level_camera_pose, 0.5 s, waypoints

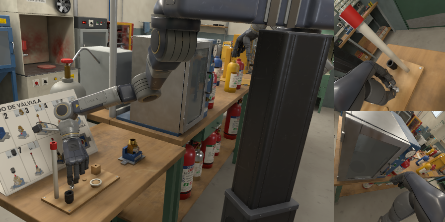R 367 142 1316, 0 100 0, -36 0 93, 96, tips 15 -12 123, 21 106 124, 4 106 125, -13 107 122, -28 104 102. L -289 549 818, 0 100 0, -52 0 86, 8, tips 15 -34 125, 24 -56 126, 6 -58 125, -10 -40 65, -21 -39 59. Base. Camera 596, 2 32 95, 100 -8 0
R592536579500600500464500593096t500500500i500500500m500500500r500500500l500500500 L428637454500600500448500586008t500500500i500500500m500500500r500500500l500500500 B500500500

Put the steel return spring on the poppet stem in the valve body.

L429627457500600500452500588000t501492498i499505498m500502498r500499495l501499495
